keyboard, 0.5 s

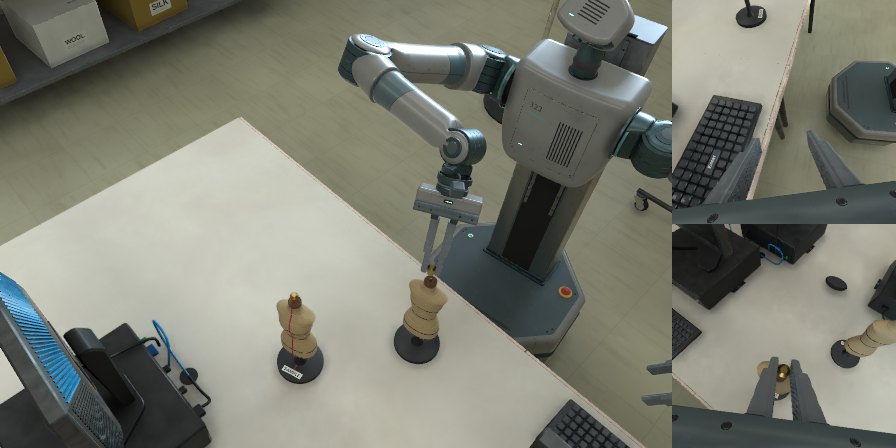R 203 990 702, -17 85 -50, -94 0 33, 18. L 693 1196 536, -50 83 25, 45 0 90, 67. Base. Camera 2048, 0 77 64, 100 0 0

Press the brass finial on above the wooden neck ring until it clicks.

R> d1 f19 s1 x16
